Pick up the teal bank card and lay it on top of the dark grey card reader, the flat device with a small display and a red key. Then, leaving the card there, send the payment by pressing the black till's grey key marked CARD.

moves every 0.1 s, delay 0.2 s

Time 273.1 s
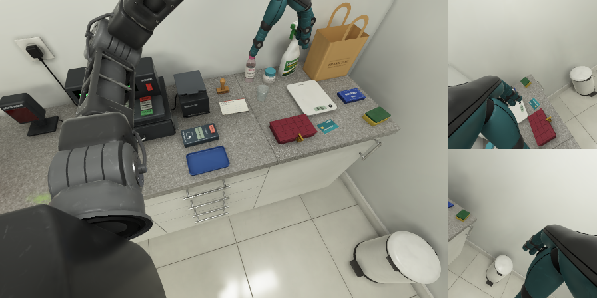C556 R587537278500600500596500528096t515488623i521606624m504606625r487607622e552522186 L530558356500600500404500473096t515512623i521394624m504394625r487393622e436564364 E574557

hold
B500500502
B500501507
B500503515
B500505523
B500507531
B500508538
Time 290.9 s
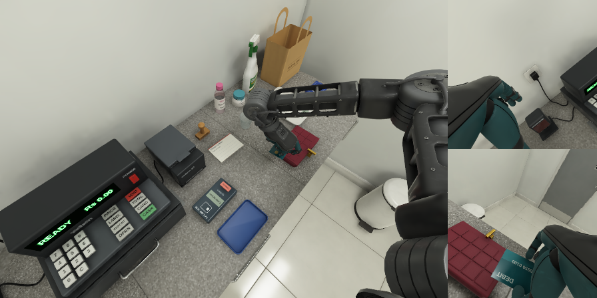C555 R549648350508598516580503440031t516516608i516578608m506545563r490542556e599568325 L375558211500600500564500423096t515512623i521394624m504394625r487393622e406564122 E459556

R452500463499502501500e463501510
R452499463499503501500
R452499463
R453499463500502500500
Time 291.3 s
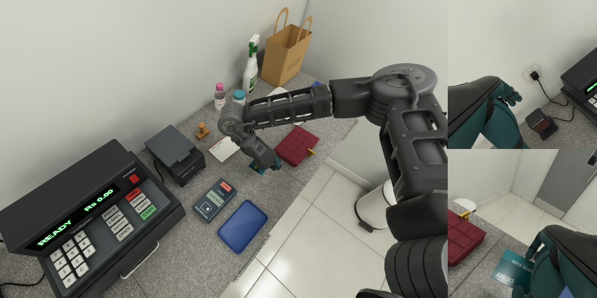C555 R530648335509598516578503438031t516516608i516578608m506545563r490542556e585568329 L375558211500600500564500423096t515512623i521394624m504394625r487393622e406564122 E459556

R453500463500502500500
R454500464499502500500
R456501467499502501500e455504497
R461503470e458504495
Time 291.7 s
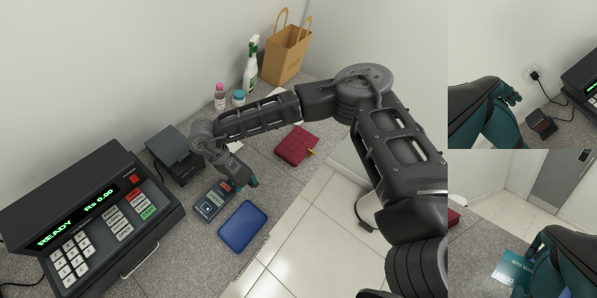C555 R509648319509598516576503435031t516516608i516578608m506545563r490542556e563570332 L375558211500600500564500423096t515512623i521394624m504394625r487393622e406564122 E459556

R467506475500501501500e464505494
R475510480e471508494
R484512487
R492513493
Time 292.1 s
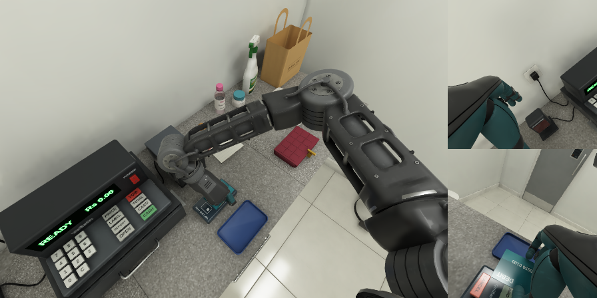C555 R494650307509598515575503434031t516516608i516578608m506545563r490542556e548573329 L375558211500600500564500423096t515512623i521394624m504394625r487393622e406565122 E459556

R497509498
hold
R500500500500500500500
hold
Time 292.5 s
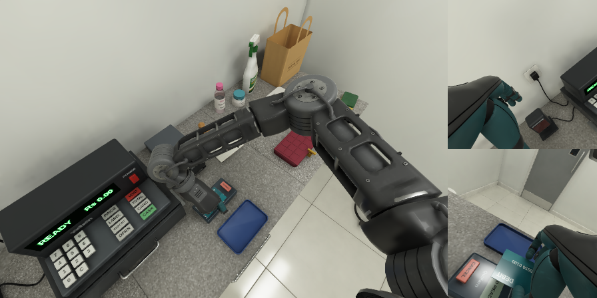C555 R490653304509598515575503434031t516516608i516578608m506545563r490542556e545574329 L375558211500600500564500423096t515512623i521394624m504394625r487393622e406564122 E459556

hold
R498508502
R496515504
R495520505500501499500
R496519505
R497519504
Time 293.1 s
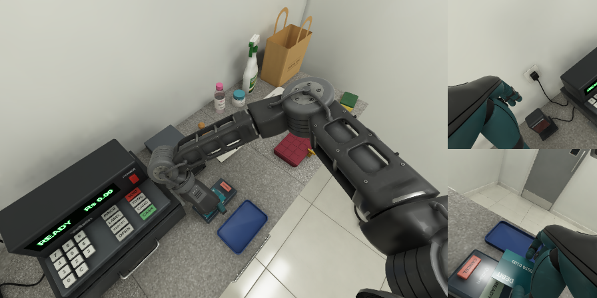C555 R489657305509598515575503434031t516516608i516578608m506545563r490542556e543577328 L375558211500600500564500423096t515512623i521394624m504394625r487393622e406564122 E459556

R498517502
R498514501
R499511500
R500509500
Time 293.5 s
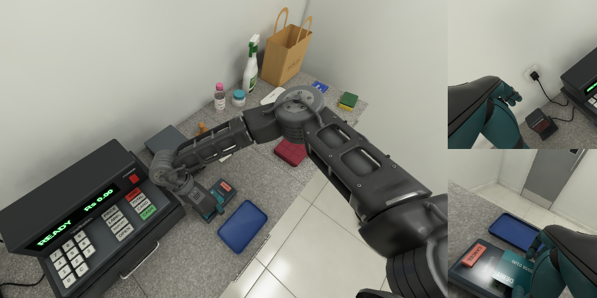C555 R488664307510598515574503433031t516516608i516578608m506545563r490542556e542580327 L375558211500600500564500423096t515512623i521394624m504394625r487393622e406564122 E459556

R500507500
hold
hold
hold
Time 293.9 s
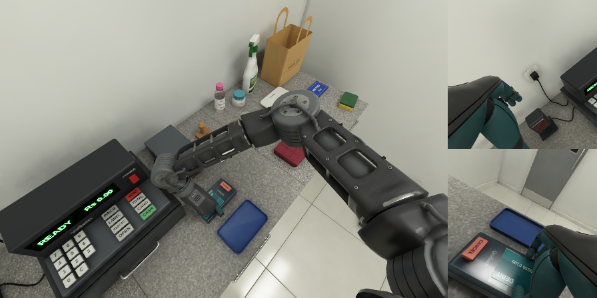C555 R488667307510598515574503433031t516516608i516578608m506545563r490542556e541582326 L375558211500600500564500423096t515512623i521394624m504394625r487393622e406564122 E459556

Lt517491502i501493497m500497500
Lt548461497i502480490m500484497r499493498
Lt558432479i504471482m500471491r498479491
Lt535414459i505470476m500463482r497474486
Lt497424456i503482483m500472481r496474481
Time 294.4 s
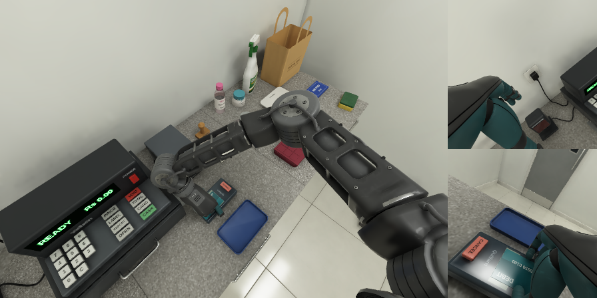C555 R488668307510598515574503433031t516516608i516578608m506545563r490542556e541582326 L375558211500600500564500423096t538499625i522387621m504388625r487391621e406564121 E459556

Lt481453471
Lt484480487i500497496r499494495
Lt492496500i497507507m500506506r500501501
Lt495511509i491536523m500543522r501524516
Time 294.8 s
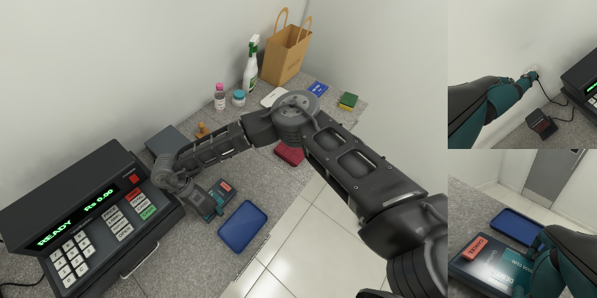C555 R488668307510598515574503433031t516516608i516578608m506545563r490542556e541582326 L375558211500600500564500423034t567404578i526360602m504349605r483359602e406564121 E459556

Lt489526513i491569525m500589508r504574514
Lt478539508i495576512m502592468r506594477
Lt468545495i500549501m503556450r506567449
Lt476529494i501519497r503524455
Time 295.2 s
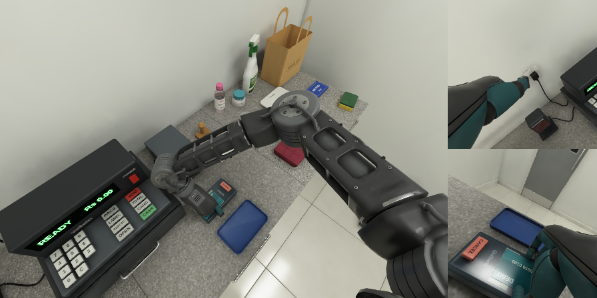C555 R488668307510598515574503433031t516516608i516578608m506545563r490542556e541582326 L375558211500600500564500423000t551417588i516415629m503422621r486415620e406564121 E459556

Rt499505499i501495499r499501500 Lt487516495i500504499
Lt496504498i501506498m500501496r500500494
Lt498502499i500503499
Lt497502499i500502500
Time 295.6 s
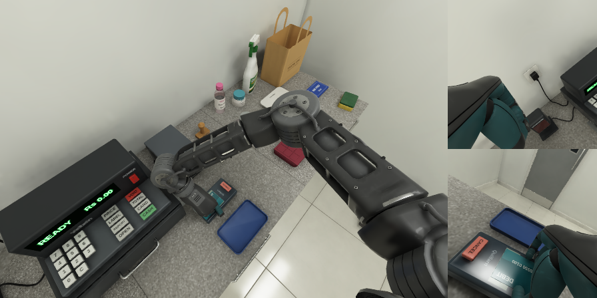C555 R488668307510598515574503433031t516516608i516578608m506545563r490543556e541582326 L375558211500600500564500423000t524453582i516448626m506456576r490460568e406564122 E459556

Lt498502499i500501500
hold
hold
hold
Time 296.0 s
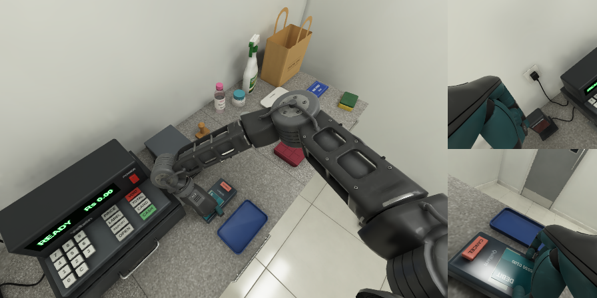C555 R488668307510598515574503433031t516516608i516578608m506545563r489543556e541582326 L375558211500600500564500423000t521455581i517451625m506457574r490460566e406564122 E459556

hold
Le498504503
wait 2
Re499500500 Le496506505
hold
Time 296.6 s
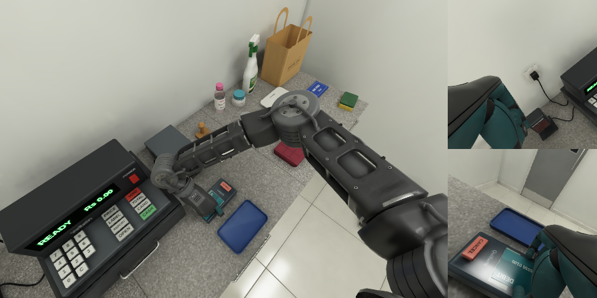C555 R488668307510598515574503433031t516516608i516578608m506545563r489543556e541582326 L375558211500600500564500423000t521456581i517452625m506457574r490460566e406565122 E459556

Rt500502500i500497500 L504503504e494511507
R500499500t501500500i500499500 L510511511501499501500e494515508
R500498500t499498502i499502503 L518518520503498502500
R500496500t499497503i499504505 L525526528504496502500
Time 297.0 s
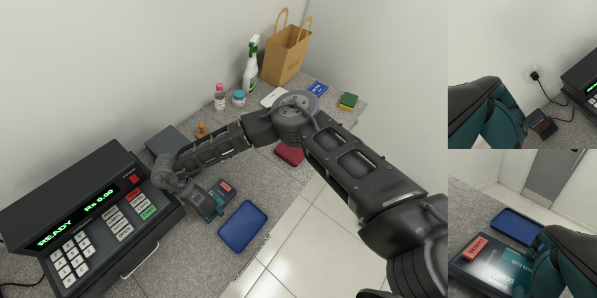C555 R488668307510598515574503433031t516516608i516578608m506545563r489543556e540582326 L376559211500600500564500423000t521456581i517452625m506457574r490460566e405568124 E459556

R500492500t499498503 L530530533504496502500
R500488500t500499503 L532533536505496502500e498500503
R501481501t500499502m500499503r500499502 L533533536505496502500e491512515
R501473501m500500506r500499505 L533533537506496503500e486526531
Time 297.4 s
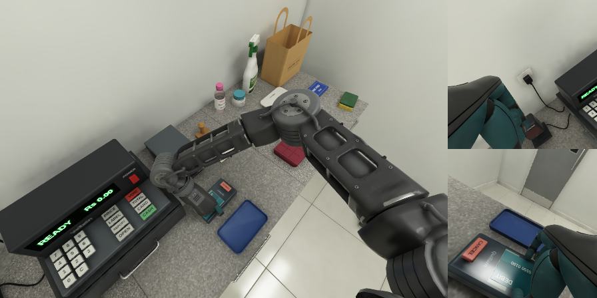C555 R488665307510598515574503433035t515513611i515582613m506545563r489543556e541580327 L386569223496600505568506427000t521456581i517452625m506457574r490460566e403572126 E459556

R505465504t500499500m500500506r501499505 L533532538505496503500e483534540
R510459507m500500506r501499505 L533533538505496503500e486534545
R520461513m500499505r500499505 L533534537505496503500
R531465520r500499504 L534534537505496503500
